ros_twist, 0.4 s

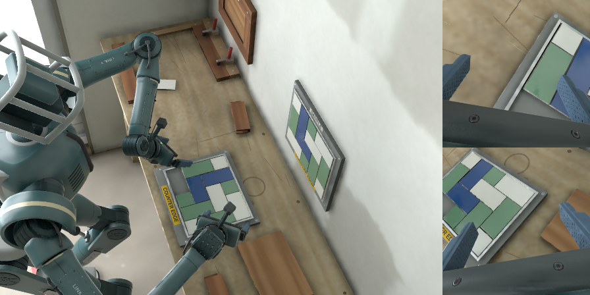R 525 -156 152, 34 67 -65, 89 -45 0, 104. L 402 156 75, 57 39 -72, 57 -82 1, 110. Base. Camera 381 -977 1562, 9 60 -79, 99 -12 2

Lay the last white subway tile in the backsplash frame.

right_twist: {linear: {x: 0.000, y: 0.000, z: 0.000}, angular: {x: 0.00, y: 0.00, z: 0.00}}
right_gripper: {position: 0.104}
left_twist: {linear: {x: -0.020, y: 0.241, z: 0.000}, angular: {x: -0.03, y: 0.04, z: 0.50}}
left_gripper: {position: 0.110}
cmd_vel: {linear: {x: 0.000, y: 0.000}, angular: {z: 0.000}}
